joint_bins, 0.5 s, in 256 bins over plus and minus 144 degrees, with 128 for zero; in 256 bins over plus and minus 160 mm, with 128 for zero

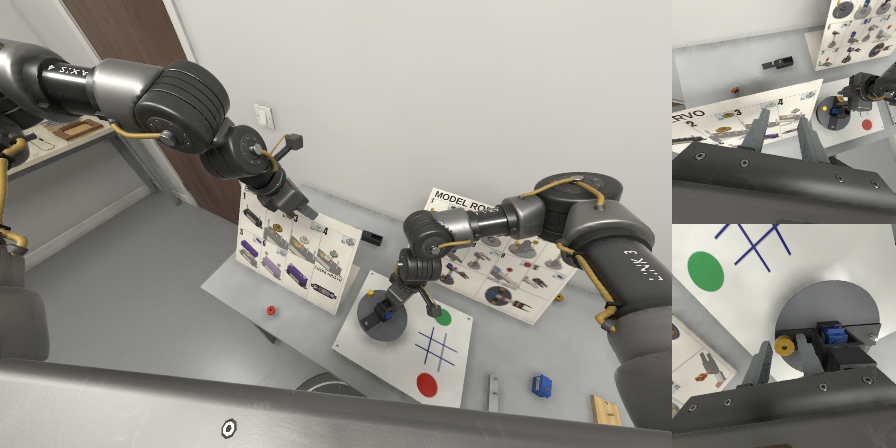R joints 81 21 -112 117 -71 -19 140, 391 -153 86, 1 -1 -100, -71 71 -1, 35. L joints 113 34 -103 130 -57 -8 -42, 479 106 354, 33 -38 -86, -76 -65 0, 40. Torso joints 835. Base. Head 5 50. Camera 127 7 726, 64 6 -77, 9 -100 0

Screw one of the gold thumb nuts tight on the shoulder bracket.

131 127 124 128 132 129 73 80 128 128 128 128 128 128 128 92 128 128 128 128 128 128
